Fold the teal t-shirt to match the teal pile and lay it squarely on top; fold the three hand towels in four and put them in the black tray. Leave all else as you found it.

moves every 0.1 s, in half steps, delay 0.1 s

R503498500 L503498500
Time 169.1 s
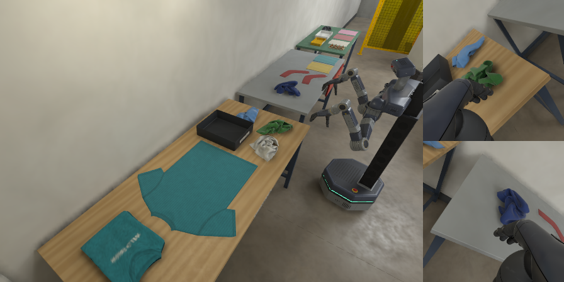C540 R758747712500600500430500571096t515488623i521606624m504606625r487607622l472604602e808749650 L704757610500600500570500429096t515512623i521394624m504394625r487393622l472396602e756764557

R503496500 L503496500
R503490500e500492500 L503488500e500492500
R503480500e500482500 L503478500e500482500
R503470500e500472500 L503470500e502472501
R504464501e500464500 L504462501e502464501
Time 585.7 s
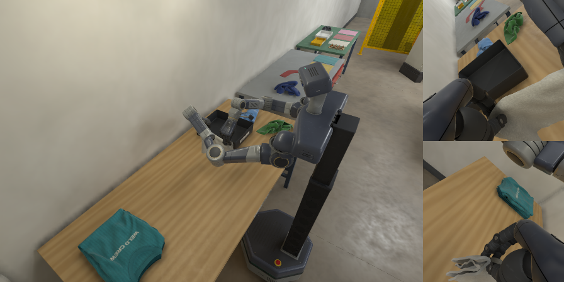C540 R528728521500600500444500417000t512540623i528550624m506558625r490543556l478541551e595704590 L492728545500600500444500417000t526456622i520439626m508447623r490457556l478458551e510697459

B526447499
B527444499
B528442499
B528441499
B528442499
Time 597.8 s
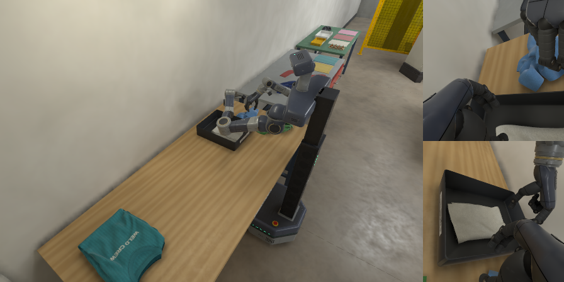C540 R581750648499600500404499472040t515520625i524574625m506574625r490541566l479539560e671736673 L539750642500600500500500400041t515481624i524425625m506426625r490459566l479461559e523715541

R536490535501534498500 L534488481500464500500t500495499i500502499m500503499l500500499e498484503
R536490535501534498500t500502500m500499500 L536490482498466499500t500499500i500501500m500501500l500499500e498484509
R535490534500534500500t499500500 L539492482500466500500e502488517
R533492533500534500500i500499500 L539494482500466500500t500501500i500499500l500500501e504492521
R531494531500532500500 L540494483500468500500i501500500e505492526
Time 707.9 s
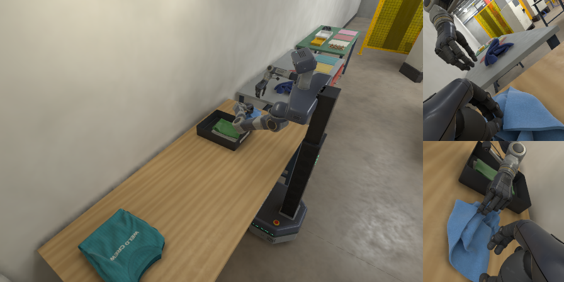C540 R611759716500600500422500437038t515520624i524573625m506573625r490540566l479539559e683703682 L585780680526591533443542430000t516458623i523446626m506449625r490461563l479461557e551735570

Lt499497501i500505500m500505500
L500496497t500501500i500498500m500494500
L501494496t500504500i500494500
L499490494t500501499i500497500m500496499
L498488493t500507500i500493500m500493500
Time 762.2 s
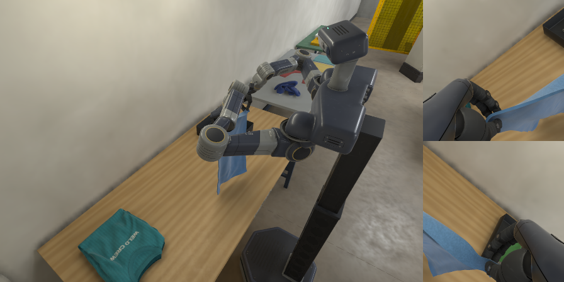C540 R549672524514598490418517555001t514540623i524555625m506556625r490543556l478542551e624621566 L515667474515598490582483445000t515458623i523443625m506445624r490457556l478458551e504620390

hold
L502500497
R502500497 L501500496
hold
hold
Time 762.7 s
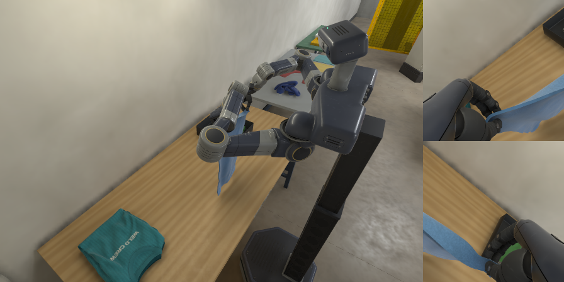C540 R549672524514598490419517555001t514540623i524555625m506556625r490543556l478542551e624621566 L515667474515598491582483445000t515458623i523443625m506445624r490457556l478458551e504621389

hold
hold
hold
hold
hold
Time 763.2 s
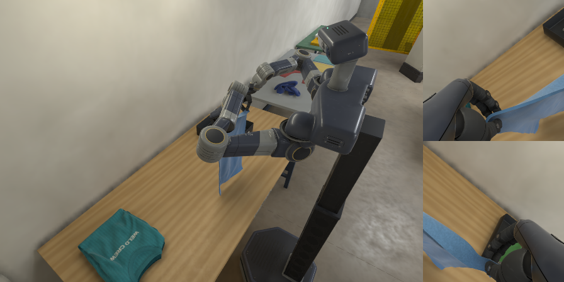C540 R548672524514598490419517555001t514540623i524555625m506556625r490543556l478542551e623621565 L515667474515598491582483445000t515458623i523443625m506445624r490457556l478458551e504621389

hold
hold
hold
hold
hold
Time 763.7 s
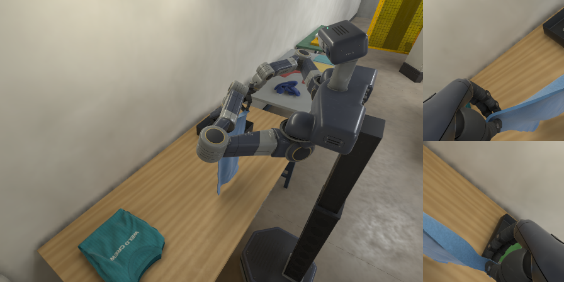C540 R548672524514598490419517555001t514540623i524555625m506556625r490543556l478542551e623621566 L515667474515598491582483445000t515458623i523443625m506445624r490457556l478458551e504621389

hold
hold
hold
hold
hold
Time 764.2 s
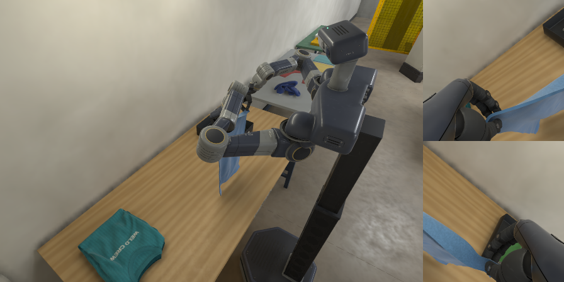C540 R548672524514598490419517555001t514540623i524555625m506556625r490543556l478542551e623621566 L515667474515598491582483445000t515458623i523443625m506445624r490457556l478458551e504621389

hold
hold
hold
hold
hold
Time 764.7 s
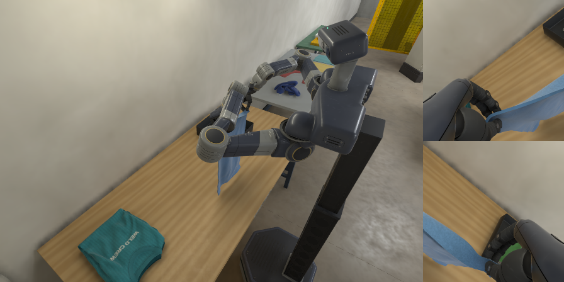C540 R548672524514598490419517555001t514540623i524555625m506556625r490543556l478542551e623621566 L515667474515598491582483445000t515458623i523443625m506445624r490457556l478458551e504621389

hold
hold
hold
hold
hold
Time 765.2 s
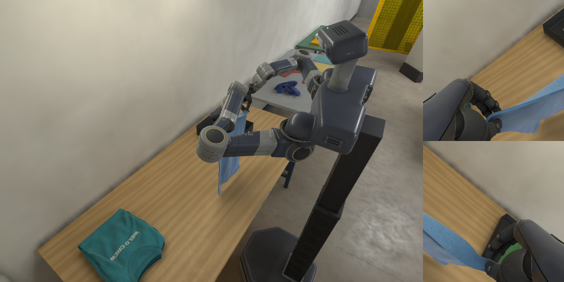C540 R548672524514598490419517555001t514540623i524555625m506556625r490543556l478542551e623621566 L515667474515598491582483445000t515458623i523443625m506445624r490457556l478458551e504621389

hold
hold
hold
hold
hold
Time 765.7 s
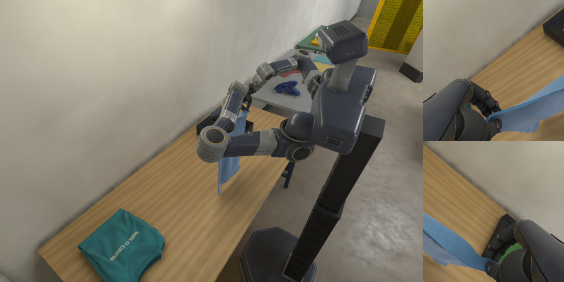C540 R548672524514598490419517555001t514540623i524555625m506556625r490543556l478542551e623621566 L515667474515598491582483445000t515458623i523443625m506445624r490457556l478458551e504621389

hold
R498518503 L496518502
R494536508 L491536506
R487544510 L486544509499500502500
R482544514 L480544513
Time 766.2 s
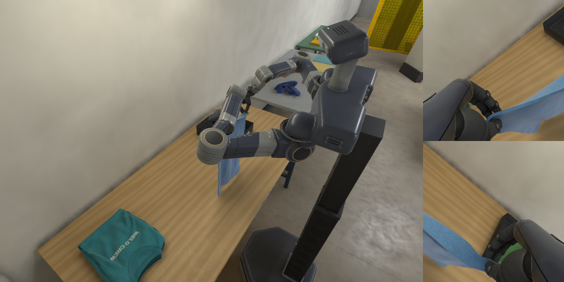C540 R547678525514598490418518555001t514540623i524555625m506556625r490543556l478542551e623624566 L513673475515598490582482445000t515458623i523443625m506445624r490457556l478458551e503623390

R476542519503500502500 L475542516503500502500
R472540521504498505500 L471540518504500505500e497518508
R465538523504498508500e488520499 L465538523505500506500e497516510
R458536529504500508500e481520496 L458536529505500506500
R453536532505502506500 L453536529504500508500
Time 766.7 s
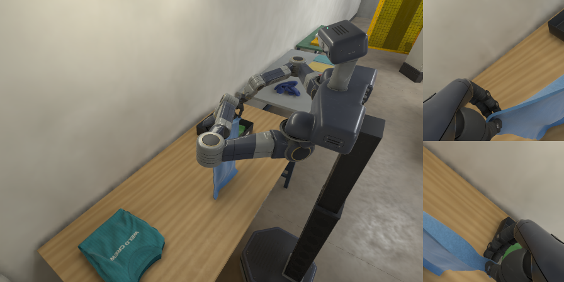C540 R538689532511599492418514555001t514540623i524555625m506556625r490543556l478542551e620630566 L504684481511599493582486445000t515458623i523443625m506445624r490457556l478458551e502629392

R450540533507500508500 L449538531506500509500
R451542531507500510500 L450542533507500508500
R454542531506500512500e482526494 L454544531507500510500e498526516
R454544531506500512500e479526492 L455544529509500512500e499524522
R454546531507500510500e477532490 L454544531507500510500
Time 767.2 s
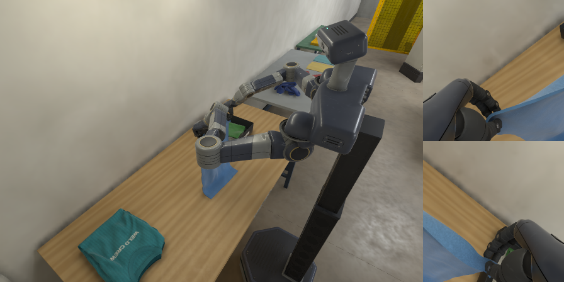C540 R524701541504600498417504555001t514540623i524555625m506556625r490543556l478542551e615638565 L490697490503600497583496444000t515458623i523443625m506445624r490457556l478458551e502636397

R454546531507500510500e474532488 L453546529507500510500
R453548532507500510500e475536486 L453548529509500512500
R454548531506500512500e478536486 L454548531509498512500
R454546531506500512500e475534483 L454546531507498510500
R454544531507502510500e470534480 L455544529507500510500
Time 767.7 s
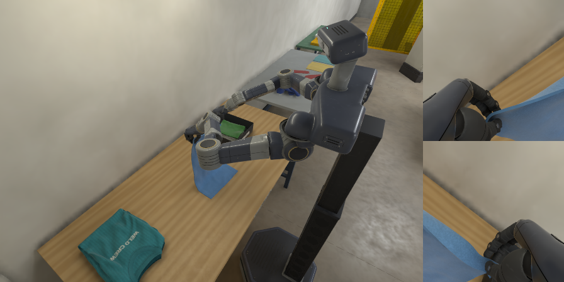C540 R510715550495600504417494555001t514540623i524556625m506557625r490543556l478542551e609646561 L476710500494600503583507444000t515458623i523443625m506445624r490457556l478458551e502645404

R458544529507502510500e471534478 L457544527507500510500
R459542527506500512500e471530478 L457542527508500509500
R459542527507500510500 L459540527508500509500
R461540525506500509500 L461538525506500509500
R462536524504500511500 L462536524506498509500
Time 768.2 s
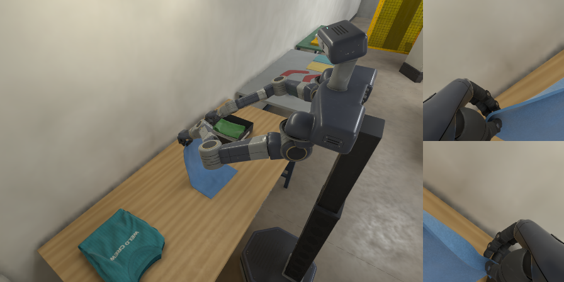C540 R498728559487599510418484555001t514540623i524556625m506557625r490543556l478542551e601655556 L464723508486599509581517444000t515458622i523443625m506445624r490457556l478458551e504653412

R465534523506502509500 L465534523507498508500
R467532523504502508500 L469532521507500508500
R472528521504500508500 L471528518507500508500
R476524515504500508500 L476524515505500506500
R487512508 L487512508
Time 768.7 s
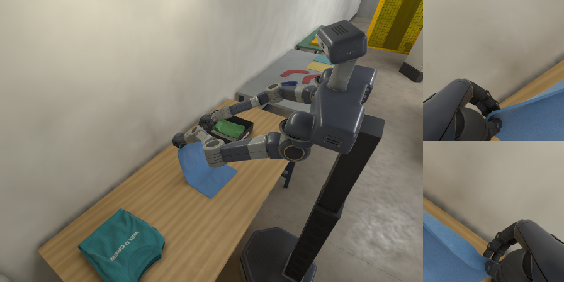C540 R488737565480597514419476554001t514540623i524556625m506557625r490543556l478542551e593662548 L454732515480597513580524445000t515458622i523443625m506445624r490457556l478458551e508660421

L497500500
hold
hold
R503498500
hold
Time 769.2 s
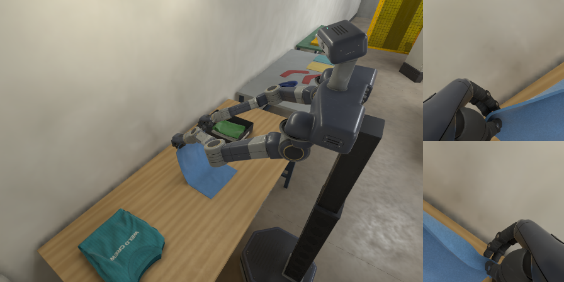C540 R487739566479597514420474554001t514540623i524556625m506557625r490543556l478542551e592664546 L453733515479597514580525446000t515458622i523443625m506445624r490457556l478458551e509662424

hold
hold
hold
hold
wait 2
R517504490496500492500 L518508489e499502494
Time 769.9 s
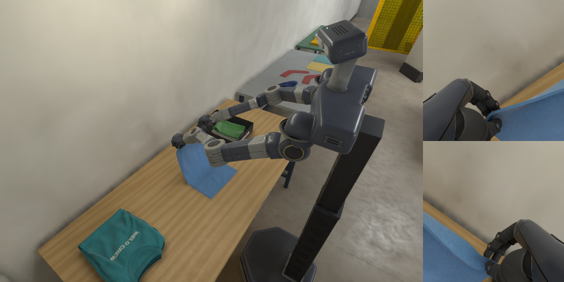C540 R487739566479597514420474554001t514540623i524556625m506557625r490543556l478542551e592664546 L453733515479597514580525446000t515458622i523443625m506445624r490457556l478458551e509662424

R533512480490500483500 L535518477e497510480
R541516473487500480500 L546522469500500497500
R545520471484500478500e498490506 L548524466
R547524468482500474500 L551530466498500499500
R549528469483500472500 L555536464497500498500
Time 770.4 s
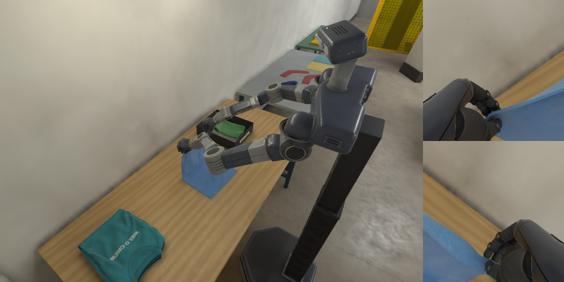C540 R495743561493600505417491556001t514540623i524556625m506557625r490543556l478542551e593662548 L461738510480597514580525446000t515458622i523443625m506445624r490457556l478458551e509665416

R549532469483500472500 L556540462498500496500e511528473
R549536469482500471500 L556542462498500496500e513526472
R550540467481500473500 L555544464498500496500e517530475
R550540467482500474500 L555546464e519532474
R547540468485500476500t503517493 L554546465498500499500
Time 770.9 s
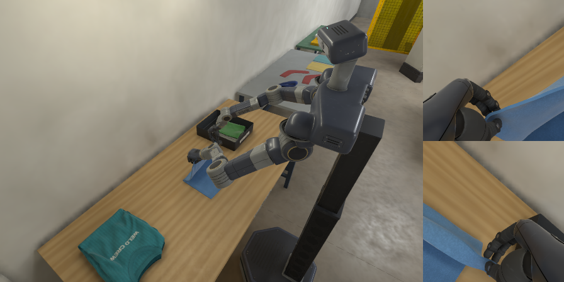C540 R510754551521597486420526554001t514540623i524555625m506556625r490543556l478542551e593664547 L478751499483598512581521446000t515458622i523443625m506445624r490457556l478458551e513673406

R545540471487500480500 L550544467497500498500
R542540474489500482500 L546544469
R539538475489500484500 L542542471498500499500
R534534478491500486500 L538538476500500497500e518520489
R530530483494500488500 L532530481
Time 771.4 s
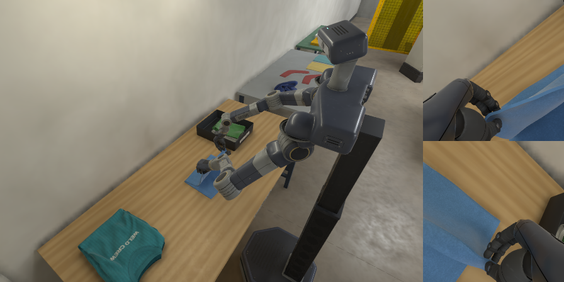C540 R522765543538589474426546550001t514540623i524555625m506556625r490543556l478542551e592670542 L490764490484598510582519445000t515458622i523443625m506445624r490457556l478458551e520683399

R518516489495500494500 L518518489
R508504496 L506506495
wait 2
L503498500
hold
R501496498
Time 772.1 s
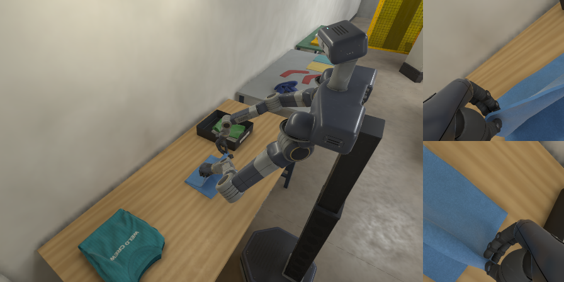C540 R525768541542586472428550548001t514540623i524555625m506556625r490543556l478542551e592672540 L493767488485598510582518445000t515458622i523443625m506445624r490457556l478458551e522685398

L503496500
hold
R503498500
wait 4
R503496500
Re496500505 Le493502502
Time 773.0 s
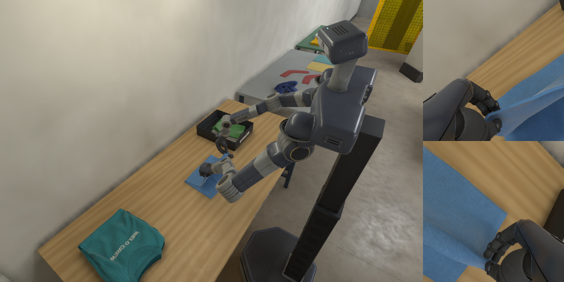C540 R524768541542586472428550548001t514540623i524555625m506556625r490543556l478542551e592672540 L493767488485598510582518445000t515458622i523443625m506445624r490457556l478458551e522685398

hold
Re501508508 Le493508500
Re504512511 Le492512497
Re503514512 Le491514496
Re503512512 L501496498e491514496
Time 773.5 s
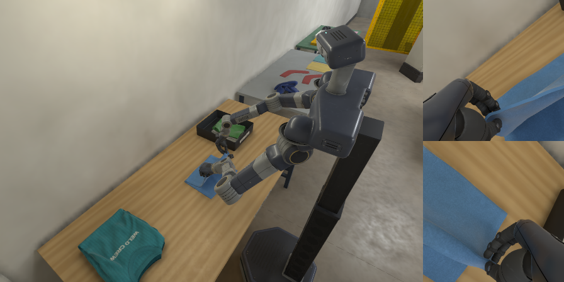C540 R525768541541587472428550548001t514540623i524555625m506556625r490543556l478542551e593674543 L493767488485598510582518445000t515458622i523443625m506445624r490457556l478458551e520687397

R502496497e503516512 Le491516496
Re505518514 Le488516496
Re505518514 Le488518496
R503498500e505520514 Le488520496
Re505520514 Le488522496
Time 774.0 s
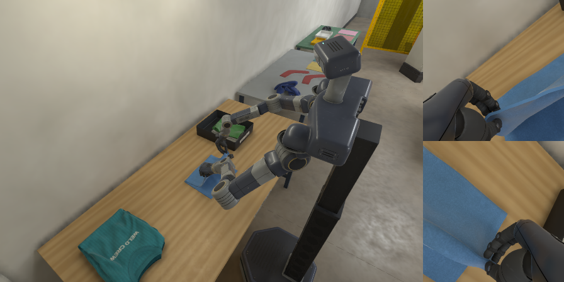C540 R525768541541587472428550548001t514540623i524555625m506556625r490543556l478542551e595678547 L493767488485598510582518445000t515458622i523443625m506445624r490457556l478458551e518691395

Re503520512 Le488522496
Re503520512 Le487520498
Re503522510 Le487520498
Re503522510 Le490522497
Re503522510 Le490522497
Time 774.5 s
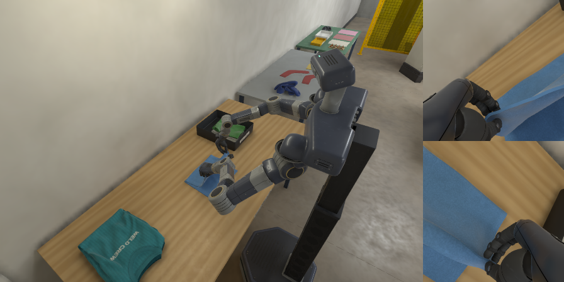C540 R524768541541587472428550548001t514540623i524555625m506556625r490543556l478542551e597683551 L493767488485598510582518445000t515458622i523443625m506445624r490457556l478458551e514697393

Re501522508 Le488522499
Re501522508 Le488522499
Re501522508 Le488522499
Re501522508 Le490522500
Re501522506 Le490522500
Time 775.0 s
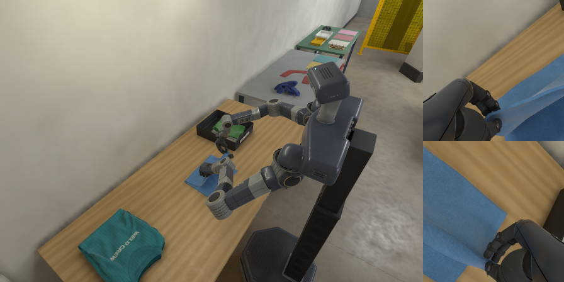C540 R525768541541587472428550548001t514540623i524555625m506556625r490543556l478542551e598689554 L493767488485598510582518445000t515458622i523443625m506445624r490457556l478458551e511704391

Re501522506 Le489520502
Re501522506 Le489520502
Re499522504 Le490522503
Re499522504 Le490520503
Re499520502 L503500500e493518502
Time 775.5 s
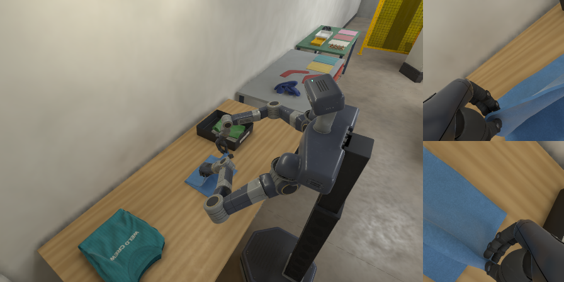C540 R525768541541587472428550548001t514540623i524555625m506556625r490543556l478542551e599695557 L493767488485598510582518445000t515458622i523443625m506445624r490457556l478458551e509710391

R503500500e499516502 Le495514504
Re497512500 Le495512504
Re497512500 L501500498e496510502
Re497510500 Le496508502
hold
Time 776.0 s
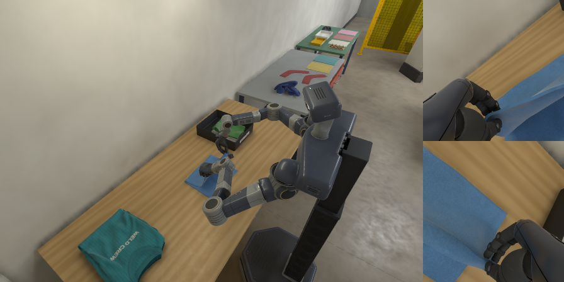C540 R525768541542586472428550548001t514540623i524555625m506556625r490543556l478542551e600699558 L493767488485598510582518445000t515458622i523443625m506445624r490457556l478458551e507714391

hold
hold
hold
hold
R507508490500498497500 L505508494500500503500
R510514483498498496500 L508516486502498504500
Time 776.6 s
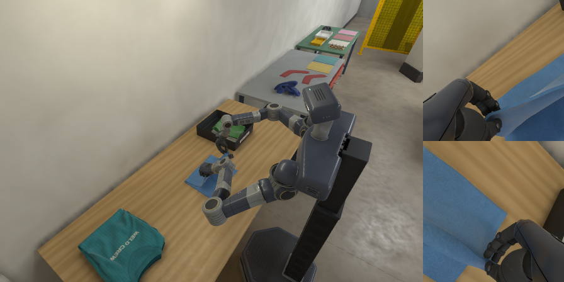C540 R525768541542586472428550548001t514540623i524555625m506556625r490543556l478542551e600700558 L493767488484598510582519445000t515458622i523443625m506445624r490457556l478458551e507714391

R514518478496498495500 L510520483504498505500
R517520478496498492500 L512522481505498506500
R518524476496498492500 L513526480504498508500
R518526476496498492500 L513528480504498508500
R519526474496496492500 L513528480504498508500
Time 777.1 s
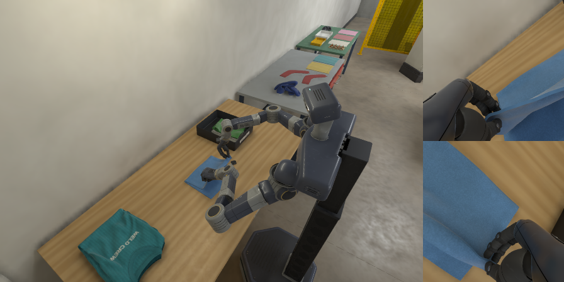C540 R529774535548582470431557545001t514540623i524555625m506556624r490543556l478542551e599703557 L496773483478597513581525447000t515458622i523443625m506445624r490457556l478458551e510720386

R519526474495496494500 L514528478504498508500
R521528473495498494500 L515528476504498508500
R522528471496500495500 L517528478505498506500e516520482
R523526473498500496500 L516528479505500506500e513516482
R521526478 L513528480505500506500e515514484
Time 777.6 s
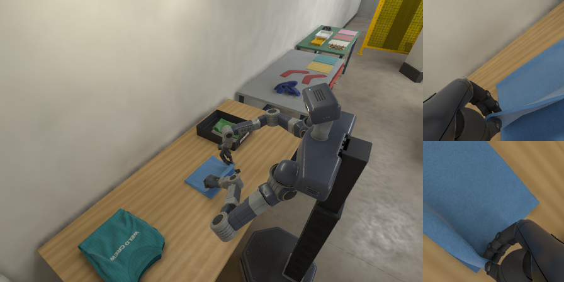C540 R534782527553578467434563541001t514539623i524555625m506556624r490543556l478542551e599708555 L499781478472594517580533450000t515457622i523443625m506445624r490457556l478458551e516727380

R512528487 L511528486504500505500e516516489
R505528494 L509526492e512514497
R500526500500500503500 L505524496e509512502
R498524503502500504500 L504520498e505510504
R500514503 L504512498e502506504
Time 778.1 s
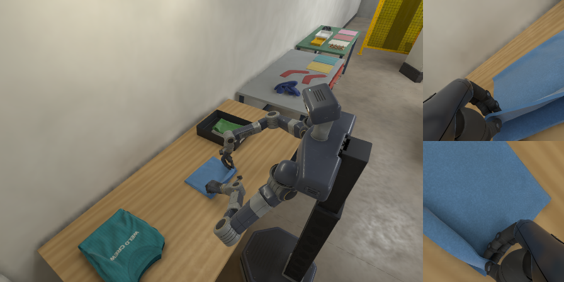C540 R536788525553578467434562541001t514539623i524555625m506556624r490543556l478542551e599712555 L501788475469593519579537451000t515457622i523443625m506445624r490457556l478458551e520730377

Le500502503
hold
R501500498
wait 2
L500498500
hold
L500500500
hold
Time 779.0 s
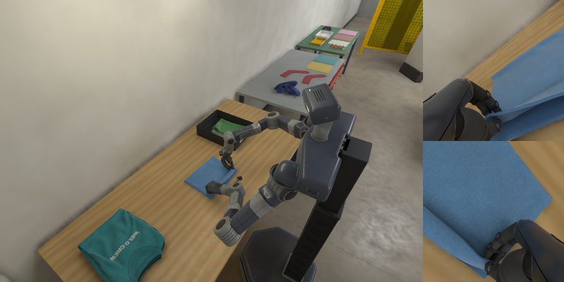C540 R536790525553579468433562542001t514539623i524555625m506556624r490543556l478542551e599713554 L501790475469593519579537451000t515457622i523443625m506445624r490457556l478458551e520731378

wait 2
R503500500500500503500t503516494i498492497r500500501l500500501 Lt501490497r500501501l500501501
R503500500502500504500t502507498i499497499m500498499r500499502l500500503 Lt501497499i500503499m500501499r500502503l501502502
R504498498502500504500t501498500i500502500m500502500r500499505l501498506 L504498498t500506501i500499500m501497500r500501505l500501504
R504498498502500504500t501494501i500505500m500505501r500498505l501498507 Lt500510502i500496501m501494501r500501505l500501505
R504498498504500505500t501491501i500507500m500507501l500499503 L504500498t500512502i500494501m501493501
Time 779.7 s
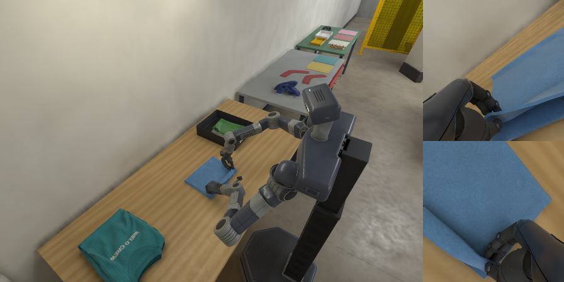C540 R536790525551580469432560542002t514539624i524556625m506556624r490542558l478542553e601713555 L501790475469593519579537451000t515458623i524443625m506444625r490458558l478459552e520731378

R505498496504500505500m500507501r500500502l500500502e502492504 L505500496t500508501r500500502
R507496498504500505500t500495500i500505500m500509501r500500502 L505498496t500505500i500496500m500496500r500500502l501500502
R508496496505500506500t500497500i500504500m500509501r500500502l501499502 L507498498498500499500
R508496496504500508500t500496500i500505501m500510501r500500502 L508498496t500504500i500496500m500496500r500500502
R508496496504500508500i500504500m500509500r500500502 L509498494498500499500t500503500l500500501
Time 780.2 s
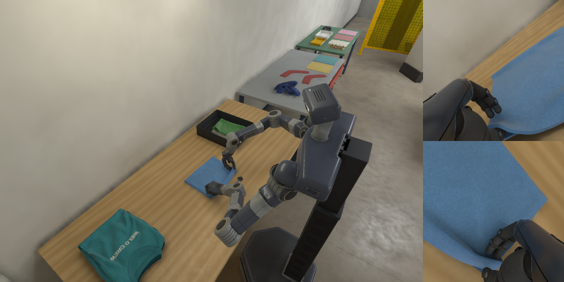C540 R537790524547584472429554544021t515529624i524564625m506565625r490541564l478539559e603712556 L502790474469593519579536451020t515471624i523436626m507436625r490459563l479460558e520731377

R509496494505500506500t500495500i500504500m500509500 L510498493t500505500i500495500m500495500r500500502l500501501
R510496493505500506500i500503500r500499501 L510496493500500497500t500503500i500497500m500497500r500501501
R513496492506500509500t500496500i500504500m500507501 L513496492498500496500t500504500i500496500m500496500
R517494490508500513500t500496500i500504500m500506501 L516494489496500495500t500503500r500501501
R524490485511500518500 L524490485494500491500t500504500i500497500m500497500
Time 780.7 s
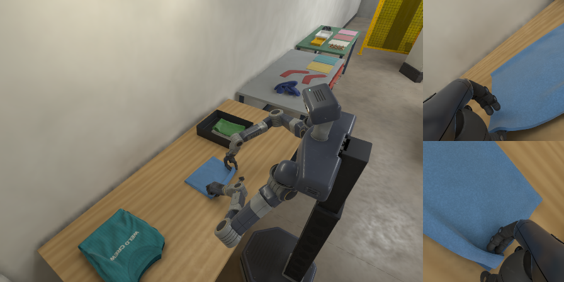C540 R539789523540589476425547547035t515523624i524571625m506576625r490540566l479539560e607711558 L505789473471594518580534450031t515476624i523430626m507430625r490459565l479461559e520731376

R529486482515500524500t500497500i500502500 L528484483493500490500i500497500m500497500
R524482485513500525500m499500500e529492512 L520478487491500488500e486480499
R514480491512500521500i500501500m500496500 L508476493491500486500t500502500e481476506
R505472496511500518500 L501472498491500486500t500501500e481476508
R504466498510500517500i500501500 L499466502492500487500t500501500i500499500m499499500e482476511
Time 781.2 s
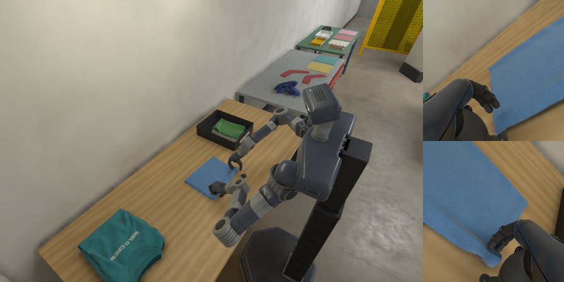C540 R543785520521597488418524551042t515519624i524574625m506578626r490540566l479539560e614710562 L510785469482598511583522448039t515480624i523426626m507426625r490460566l479461559e518727375

R504458498511500516500 L495458504492500487500e479472512
R503456500509500514500 L496458505492500487500e479472514
R501472498506500509500 L499472502
L500490500498500499500
R501500498
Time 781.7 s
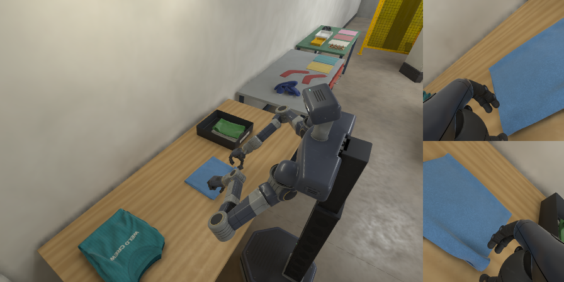C540 R543776520507600496415509553041t515519624i524575625m506576625r490540566l479539560e617707563 L509776470492600505584509447041t515481624i524425626m506425625r490460566l479461559e513720377

hold
hold
hold
R500514503500500503500t500499500
R500528507504502505500
